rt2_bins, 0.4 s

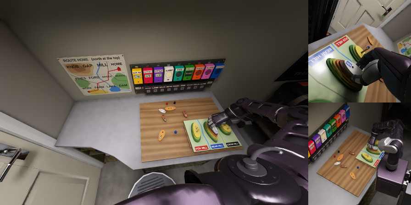R 300 -469 91, 0 0 -100, 11 99 0, 22, tips 13 21 104, 17 56 105, 4 55 105, -10 52 103, -24 52 92. Base. Head -17 50. Camera 124 -27 682, 62 -19 -77, -29 -96 0

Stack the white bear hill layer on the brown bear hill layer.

0 128 128 127 128 128 128 162 128 109 132 128 140 130 128 136 130 128 133 129 128 132 128 128 128 128 128 128
